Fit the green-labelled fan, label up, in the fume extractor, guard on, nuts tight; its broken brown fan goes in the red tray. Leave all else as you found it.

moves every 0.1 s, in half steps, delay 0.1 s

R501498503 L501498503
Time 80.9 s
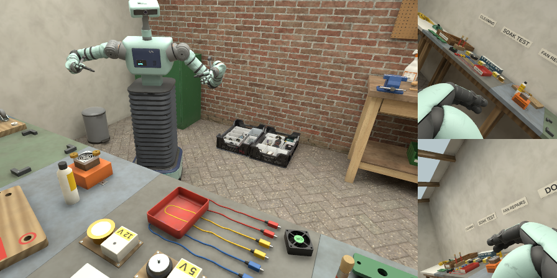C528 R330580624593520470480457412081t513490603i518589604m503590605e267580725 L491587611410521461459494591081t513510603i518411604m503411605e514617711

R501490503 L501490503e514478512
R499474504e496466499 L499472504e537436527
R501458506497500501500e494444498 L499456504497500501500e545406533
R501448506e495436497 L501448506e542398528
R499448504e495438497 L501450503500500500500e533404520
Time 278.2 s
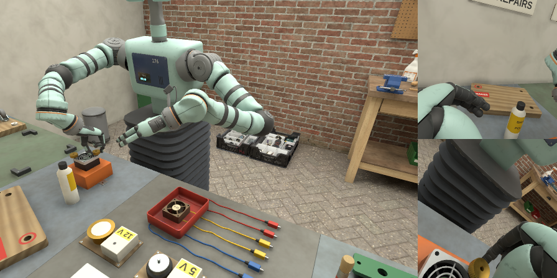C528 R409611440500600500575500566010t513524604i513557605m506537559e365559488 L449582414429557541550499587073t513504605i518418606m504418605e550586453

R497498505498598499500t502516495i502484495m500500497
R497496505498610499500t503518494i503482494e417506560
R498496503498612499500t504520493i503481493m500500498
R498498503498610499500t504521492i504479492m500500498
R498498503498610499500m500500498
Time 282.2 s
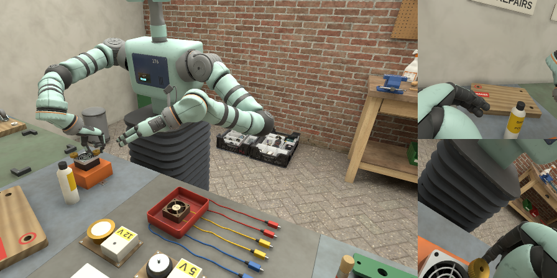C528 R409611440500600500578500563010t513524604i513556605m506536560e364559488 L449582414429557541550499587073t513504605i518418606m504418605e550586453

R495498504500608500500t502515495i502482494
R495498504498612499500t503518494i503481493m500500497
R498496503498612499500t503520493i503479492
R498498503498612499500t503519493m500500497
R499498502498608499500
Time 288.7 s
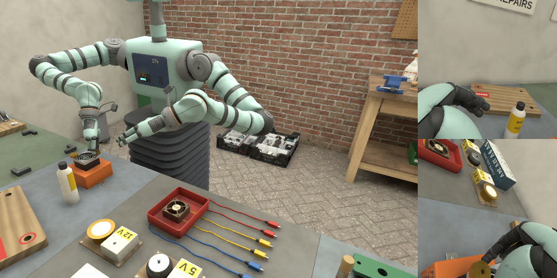C528 R408611440499600502527502404017t511519605i513558605m505538553e343553503 L449582415429557541550500587073t513504605i518418606m504418605e550586453

R497496501499396497500i500502501m500499506
R497494498499398497500t501500500m500500505
R498496499499396497500i500501500m500500502
R502496501499392497500m500500502
R501496503499390497500m500500502
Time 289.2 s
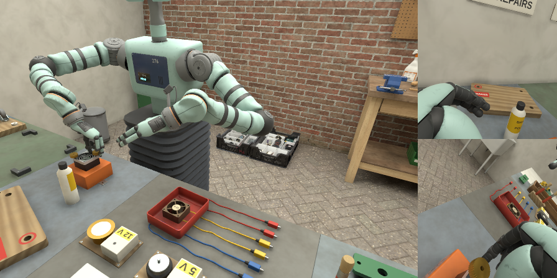C528 R408611440499600501595501469019t512518605i513561605m505536560e342554504 L449582415429557541550499587073t513504605i518418606m504418605e550586453

R501496503501388498500t501502500i500499500
R502496504500388500500t501506500i500496500
R502496504499392502500
R501496503499428502500t500505500i500496500
R499496502499472502500t500501500i500499500
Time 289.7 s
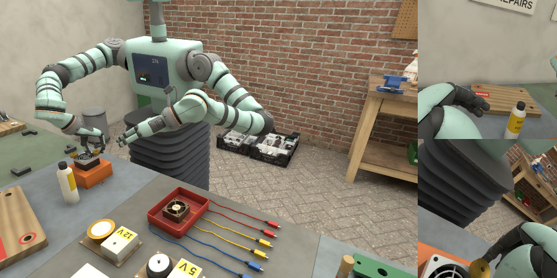C528 R409611440501600500577500563012t513522605i513558605m505536562e362559490 L449582414429557541550499587073t513504605i518418606m504418605e550586453

Rt500506498i501493498
Rt501512496i502488496m500500497
Rt501509498i502490498
Rt501510497i501489497
R499496504500516500500t502513496i502485496m500500497
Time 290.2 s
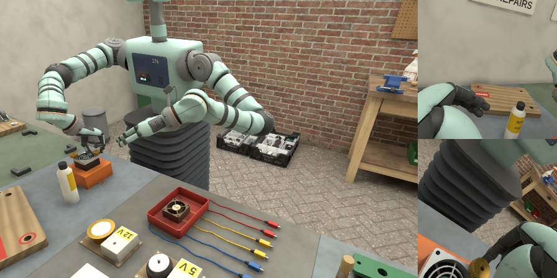C528 R408611440500600500573500568009t513525604i513557605m505536559e365558488 L449582414429557541550499587073t513504605i518418606m504418605e550586453

R497498505500560500500t502514495i502484495e452522528
R497498505500596500500t502516495i502483495m500500497
R497496505500608500500t503518494i503481494m500500497
R498496503500612500500t504520493i504479493
R499498502500612500500t504521492i504479492m500500498
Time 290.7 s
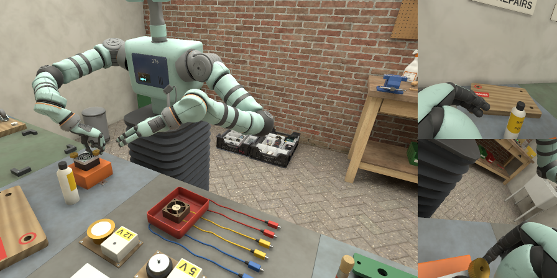C528 R408611440499600500600501504008t512525604i513556605m506536555e351562497 L449582415429557541550499587073t513504605i518418606m504418605e550586453

R499498504498610499500m500501498
R499498504498608499500
R501498506498606499500
R504498505498608499500e502496497
R502496504498610499500t506521492
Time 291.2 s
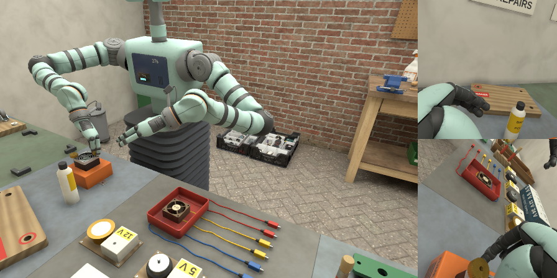C528 R408611440499600501555502417009t510525604i515555605m506537553e340554506 L449582415429557541550499587073t513504605i518418606m504418605e550586453

R503496502498612499500
R504496501497612501500t508521492
R503496499499612502500
R503496499499610502500
R506496499499610502500t508522492i501482493e589448435
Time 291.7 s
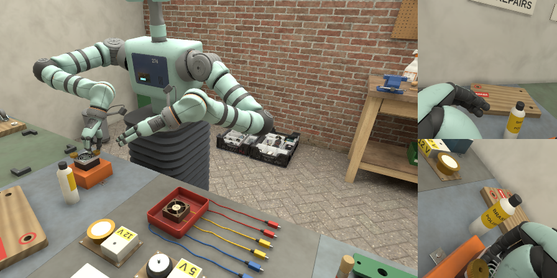C528 R408611441501600501456502410009t511524604i515554605m506537553e350555497 L449582415429558541550500587073t513504605i518418606m504418605e550586453

R504496498498598503500t505515495i500488496
R502496497498554503500t502504499i501497499
R501496498499502502500t500499500i502501500
R500496500500448500500i501501500
R499498502500410500500t501499500i501501500
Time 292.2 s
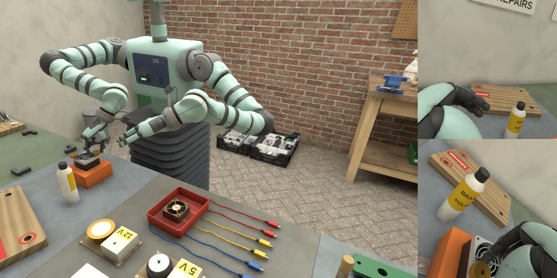C528 R409611440500600500421501439013t510521604i514556605m506537553e364547487 L450582414429557541550499587073t513504605i518418606m504418605e550586453

R498498503500394500500t501499500i501502500
R498498503500390500500t500498499i501503500
R498496503498388499500i500501500
R499496502498388499500t500499500e448498549
R499498502498392499500t501498500i499501500m500499504
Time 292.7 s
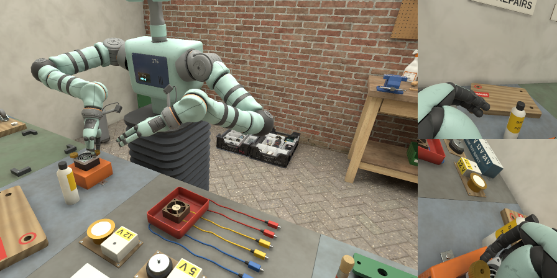C528 R408611440499600501509501400016t511519604i515558605m506537553e345556501 L449582415429557541550500587073t513504605i518418606m504418605e550586453

R499498502499394497500t501499501m500499506
R499496502501394498500i498502501m500499506
R498494499499394497500t501500501i499502501m500500505
R500494500499394497500t501500500m500500504
R502496501499390497500
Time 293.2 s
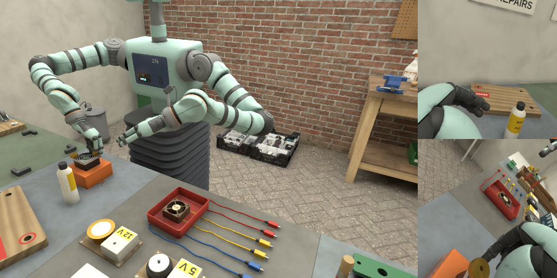C528 R408611440498600501589502454018t512518605i513560606m506536560e341554505 L449582415429557541550499587073t513504605i518418606m504418605e550586453

R503496502499388497500
R502498504501390498500t500503500i499496500
R501498503500390500500t500505500i499494500
R501496503499396502500i499494499
R499496504499436502500t500504500i500499499
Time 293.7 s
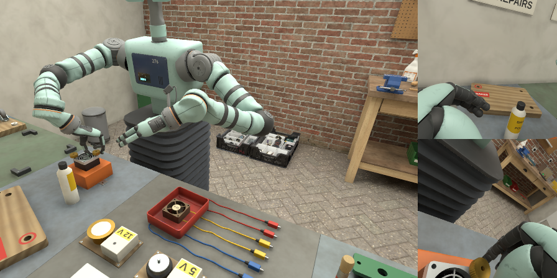C528 R408611440501600500585499553014t512521604i512558606m506536562e358560492 L449582414429557541550499587073t513504605i518418606m504418605e550586453

R498496503499478502500t501500500i501496499
Rt501505499i502490498m500500499
Rt501511497i502485496m500500497
R498498503501508503500i502484496
R498498503501546503500t501512496i503483495m500500497
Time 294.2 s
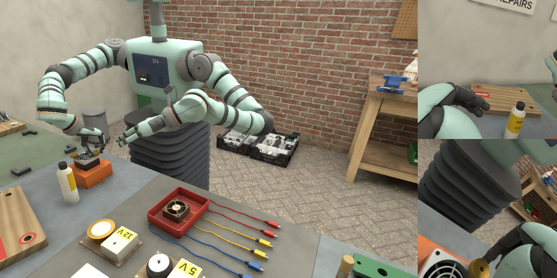C528 R409611440500600500574500568010t513524604i512556605m506536560e365559488 L449582415429557541550500587073t513504605i518418606m504418605e550586453

R498498503499588502500t502514496i503481494m500500497e427506545
R495498504498608499500t502517494i503480493
R495498504498612499500t503519493i503479492m500500497
R496498502500612500500t504520493i504478491
R498498503500612500500m500500497
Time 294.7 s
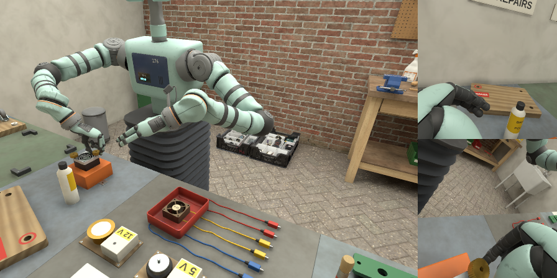C528 R408611440498600500599502489008t512525604i512555605m506536556e348559499 L449582415429557541550499587073t513504605i518418606m504418605e550586453

R498496503498608499500
R501498506498602499500
R503498507498604499500e495490504
R501496506497608498500t503519493i504480492m500501499
R502496504497612498500
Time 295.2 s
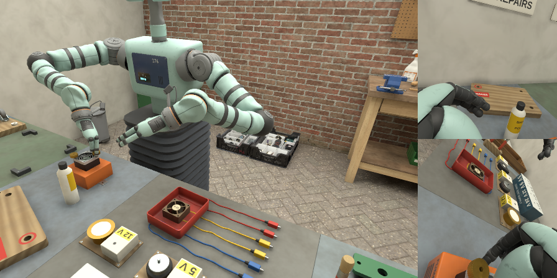C528 R408611440498600502545502411009t512524604i513554605m506536554e341551505 L449582414429557541550499587073t513504605i518418606m504418605e550586453

R505496503497612498500
R506496502497612501500t505520493i500479492
R504496501497612501500t508521493e577480436
R504496501497612501500
R503496499499608502500t506518494i503484494
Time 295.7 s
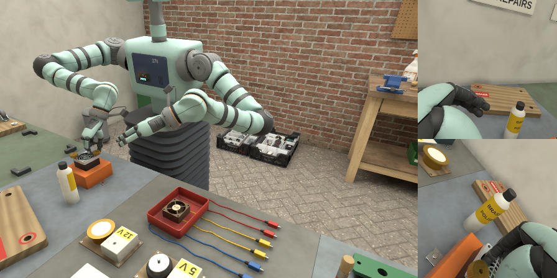C528 R408611440501600501445501417010t510523604i513553605m506537553e353551494 L449582415429557541550499587073t513504605i518418606m504418605e550586453

R503496499499572502500t502508498i501493498
R503496499499524502500t499500500i500501500
R501496498498470499500t501499500
R500498500498422499500t501499500i500501500
R499498504498398499500t502499500i500501500
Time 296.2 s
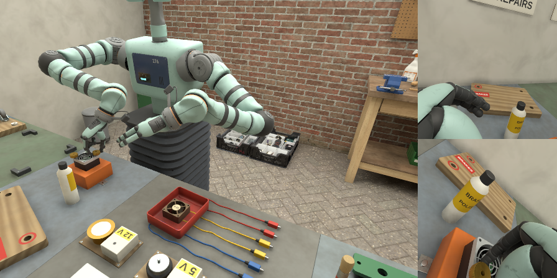C528 R408611440500600501428501431013t509520604i512555605m506537553e362547488 L449582414429557541550499587073t513504605i518418606m504418605e550586453

R499498504498392499500t501497500i500504500
R498498503498390499500t502497500i500504500m500499505e431518560
R501496503498388499500i500504500m500499506
R501496503501390498500t502499500i500503500m500500507
R501498503501392498500t501500500m499500505
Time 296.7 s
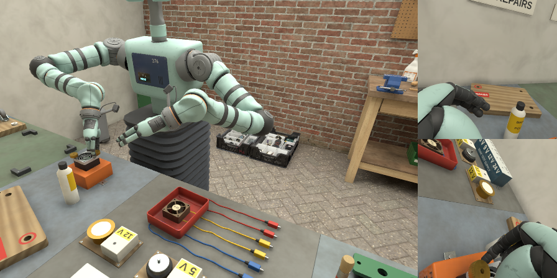C528 R408611440498600501521502402018t512517604i512560605m506536558e344554502 L449582415429557541550500587073t513504605i518418606m504418605e550586453

R499496502499396497500
R498494499501400496500
R500494500501398496500m500500501
R502496501499394497500
R501496503499390497500
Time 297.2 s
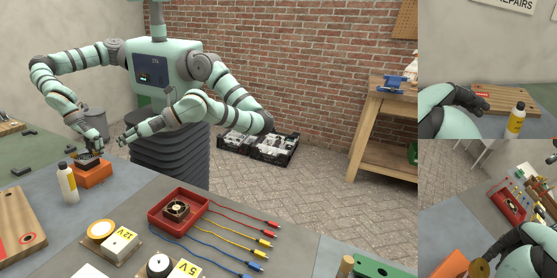C528 R408611440498600501593502463019t512517604i513561605m505536562e342554504 L449582415429557541550499587073t513504605i518418606m504418605e550586453

R502496504499388497500
R503496502499388497500t501504500i500495500
R503496502500390500500
R501496503499414502500t500504500
R498496503499460502500t500503500i500495500
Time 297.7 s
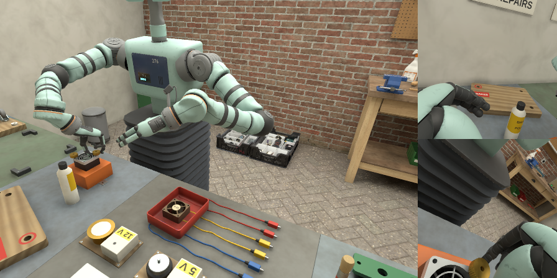C528 R409611440501600500580499560014t513520604i513558605m505536562e360559490 L449582414429557541550499587073t513504605i518418606m504418605e550586453

R497496505501490503500t500503500i500499500
Rt500503501
R498498503t500501500i501495499
R501498503499526502500t501506498i502489497m500500499
R501498503499570502500t501508497i502486496m500500497
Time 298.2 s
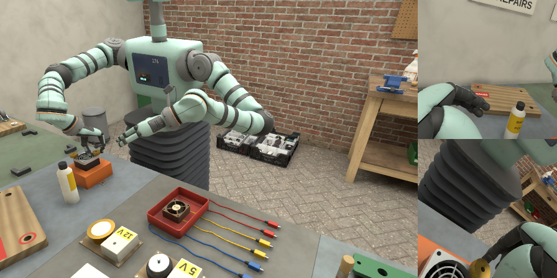C528 R408611440500600500575500566011t513523605i513558606m505536562e365558488 L449582415429557541550499587073t513504605i518418606m504418605e550586453

R498498503500600500500t501511496i502486496e418506551
R495496504498610499500t502514496i502486496m500500497
R496496502498612499500t502516495i502484495m500500497
R498498503498612499500t503517495i502481494
R498498503498608499500t503519494i503479493m500500497
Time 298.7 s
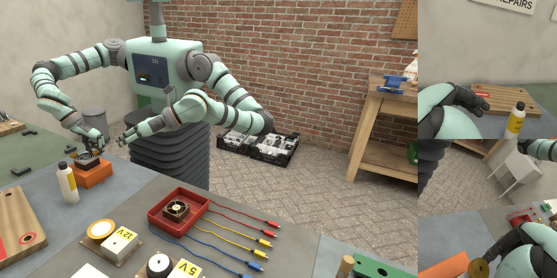C528 R408611440498600500598502478009t512525604i513555605m505536557e346558500 L449582415429557541550499587073t513504605i518418606m504418605e550586453

R499496504498600499500t503520493i504479492
R501498506499598497500m500500497e491470506
R501498506499600497500
R502496504498604499500
R503496502497608501500t506520493m500501499
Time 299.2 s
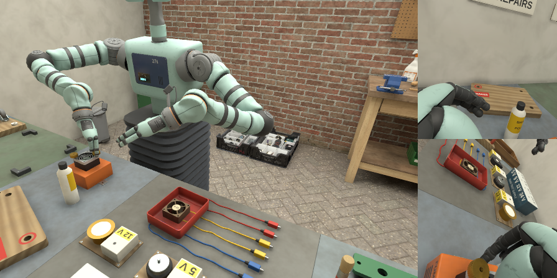C528 R408611440499600502538502408008t510524604i515554605m505536554e341550505 L449582414429557541550499587073t513504605i518418606m504418605e550586453

R503496502497612501500
R503496502497612501500
R504496501499612502500t508522492
R503496499499612502500t508521493m500501500
R503496499499600502500t506515495i500486495
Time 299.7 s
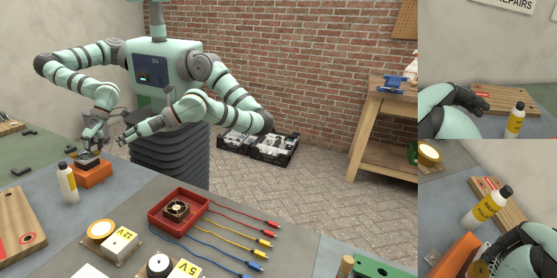C528 R408611441501600501440501420010t510523604i515554605m505537553e355550493 L449582415429558541550499587073t513504605i518418606m504418605e550586453

R503496499499558502500t502505499i500496499m500499500
R501496498499508502500t501500500i500501500m500499500
R500498500500452500500t500499500i501501500
R499498502500412500500t501499500i501502500
R498498503498396499500t501499500i501502500e420542555
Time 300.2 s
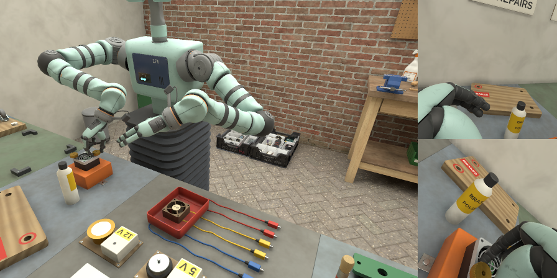C528 R409611440500600501432501427013t509521604i514555605m505537553e362547488 L449582414429557541550499587073t513504605i518418606m504418605e550586453

R498496503498390499500t500498500i501503500
R499496504498388499500
R501498503498388499500i500501500
R501498503501390498500t501498500i499501500m500500504
R499498502501394498500t502499500i498502500m500500505
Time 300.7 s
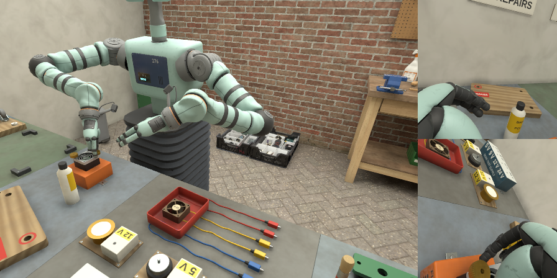C528 R408612440499600501527502404017t510518604i515558605m505537553e343553503 L449582415429557541550500587073t513504605i518418606m504418605e550586453

R497496501499398497500m500500505
R497494501499400497500t502500500i498502500m500500505
R500496500499396497500m500500504
R502496501499392497500m500500503
R502496501499388497500m500500502
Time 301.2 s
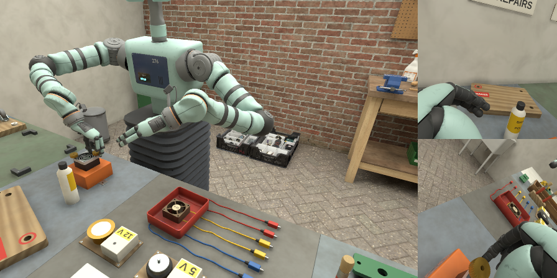C528 R408612440498600500595502469019t512518604i513561605m505537561e343554504 L449582415429557541550499587073t513504605i518418606m504418605e550586453

R502496504501388498500t501501500i500499500
R502496504500390500500t500505500i500496500
R502496504500394500500
R501496503500426500500t500504500i500496500
R499496502499470502500t500504500i500496500
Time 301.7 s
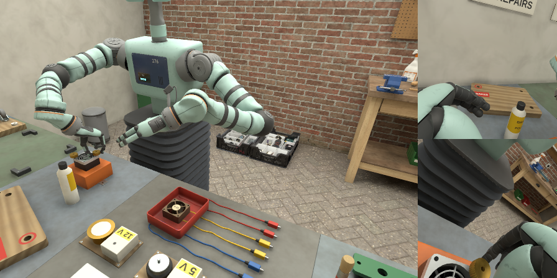C528 R409611440501600500577499563013t512522604i513558605m505536562e362559490 L449582414429557541550499587073t513504605i518418606m504418605e550586453

Rt501500500i500499500
R497496505t501506498i501493498m500500499
Rt501510497i502488497m500500497
R498498503500504500500t501512497i502486496
R498498503500538500500t501514496i502484495m500500497e472516517
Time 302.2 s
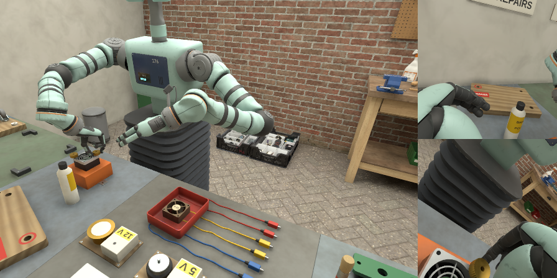C528 R408611440500600500573500568010t513524604i513557605m505536560e365558488 L449582415429557541550499587073t513504605i518418606m504418605e550586453

R498498503499582502500t502516495i503482494m500500497
R497498505499604502500t502518494i503481493
R497496505500610500500t503519493i503480493m500500497
R498496503499612497500
R499498502498612499500m500500498
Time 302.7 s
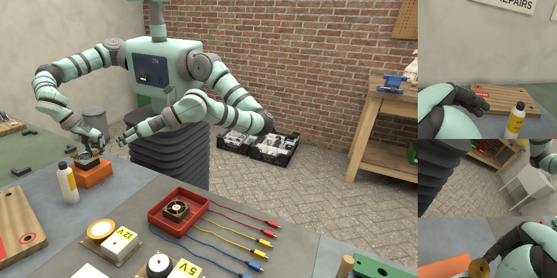C528 R408611440498600500600502493008t511525604i513556605m505537556e349561499 L449582415429557541550499587073t513504605i518418606m504418605e550586453

R501498503498610499500
R501496506498606499500m500501498e476468518
R501496506499604497500
R502498504499604497500
R503496502498606499500
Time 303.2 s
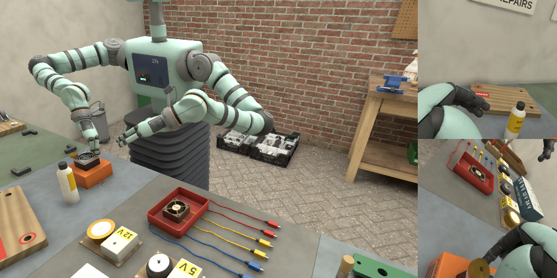C528 R408611440499600501547502412009t512525604i513555605m505537553e340555506 L449582414429557541550499587073t513504605i518418606m504418605e550586453

R503496502497610501500
R503496499499612502500
R503496499499610502500t505521493i503483494m500500499
R503496499499610502500e581470436
R503496499501610503500t506520493i503484494e594440435
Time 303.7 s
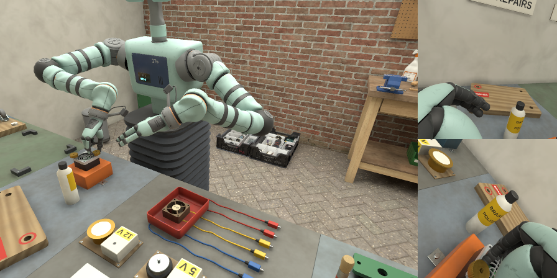C528 R408611440501600500449501414010t510523604i513554605m506538553e352555495 L449582415429558541550500587073t513504605i518418606m504418605e550586453

R501496498501582503500t503510498i501492498
Rt501500500i499500500m500500501
R500496500502478501500t501499500i500501500
R499498502502428501500i500501500
R498498503500402500500t501499500i500502500
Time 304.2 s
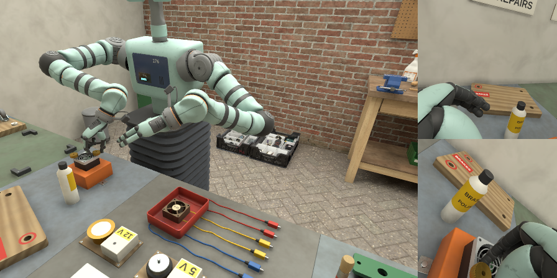C528 R409611440500600501425501433014t510521604i513556605m506537553e363547487 L450582414429557541550499587073t513504605i518418606m504418605e550586453

R497496505500392500500t500498500i500503500
R498498503500390500500
R499498504500388500500t500498499e439506555
R501498503501388498500t501499500i500501500m500499503
R501498503501392498500t502499500i500502500m500500505
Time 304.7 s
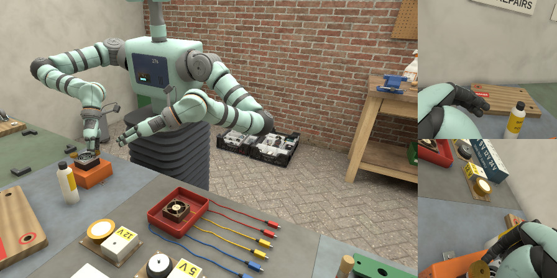C528 R408611440499600501517502402018t510518604i513558605m506537553e344556502 L449582415429557541550499587073t513504605i518418606m504418605e550586453

R499496502499394497500m500500505
R497496501499396497500m500500505
R498496499499394497500m500500504
R502496501499392497500m500500503
R501496503499390497500
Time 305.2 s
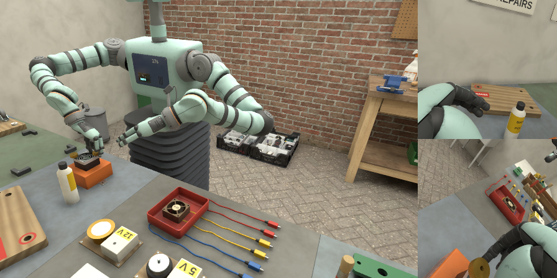C528 R408612440498600500592502461019t512517604i513560605m506537561e342555505 L449582415429557541550499587073t513504605i518418606m504418605e550586453

R501496503501388498500m500500501
R502496504501388498500t501504500i500496500
R502496504500390500500
R501496503499410502500t500504500
R499496502499454502500t500503500i500501500
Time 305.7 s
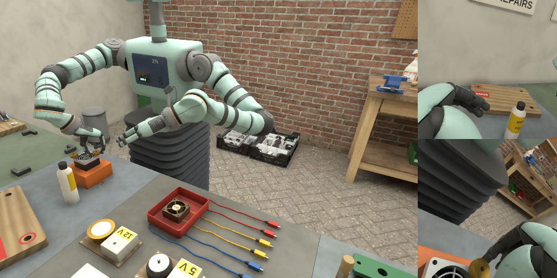C528 R408611440501600500581499558015t513520604i513558605m506537562e360560491 L449582414429557541550499587073t513504605i518418606m504418605e550586453

Rt500503500
Rt500503500
Rt500499500i500499500
R499498504t500506498i501491498m500500499
R501498503499504502500t501514496i502483496m500500497
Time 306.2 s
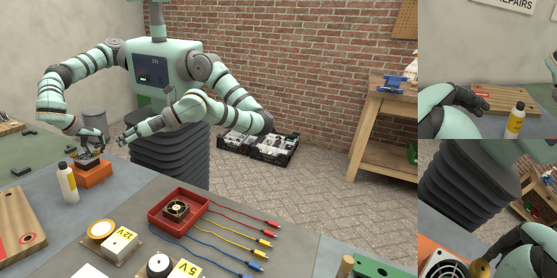C528 R408611440501600500574500568013t513523604i513559605m506537562e365559488 L449582415429557541550499587073t513504605i518418606m504418605e550586453

R501498503499536502500t502516495i503482495
R498496503500576500500t501513496i502485496m500500497
R497496505500594500500t501515496i502485496m500500497e426504549
R498498503500598500500t502515495
R499498502498600499500i502485495m500500497
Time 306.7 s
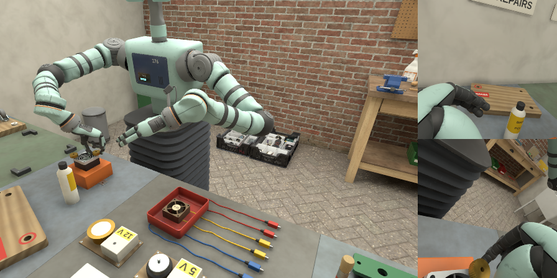C528 R408611440499600500598501518009t512525604i513556605m506537557e354560495 L449582415429557541550500587073t513504605i518418606m504418605e550586453

R499498502498600499500
R499496502498598499500e456458533
R499498502498598499500t503514496i501486496m500500498
R501498503499598497500
R501498503501598498500e500490500
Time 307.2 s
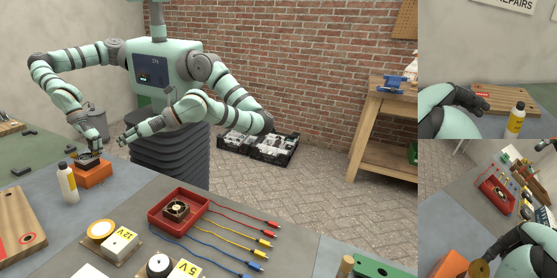C528 R408611440499600500573501432010t511524604i514555605m506537554e341552505 L449582415429557541550500587073t513504605i518418606m504418605e550586453

R500496500500598500500t504515495i501487496m500501499
R500496500497600501500
R500496500497596501500t506515496m500501499
R500496500497590501500
R498496499499582502500
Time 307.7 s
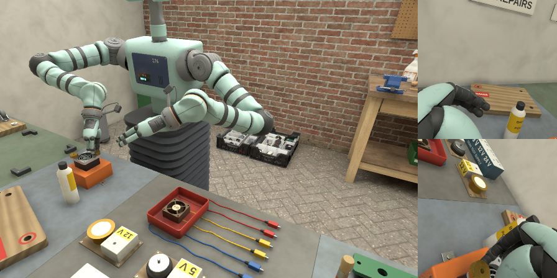C528 R408611440500600501492501400010t510524604i513555605m506538553e345552501 L449582415429557541550499587073t513504605i518418606m504418605e550586453

R498498499501574503500t508517495i502489497
R499496502501566503500t508516496e554480459
R499496502499556502500
R500496500500548500500
R499496502502542501500t510516495
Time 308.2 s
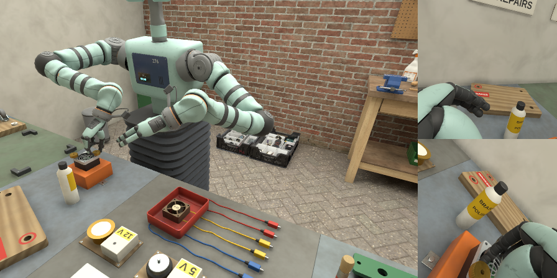C528 R408611440501600500436500423011t509523604i514554605m506538553e357548491 L449582415429557541550499587073t513504605i518418606m504418605e550586453

R497496501502534501500
R500496500502526501500
R500498500502516501500
Rt512516495i500490496
R501496498
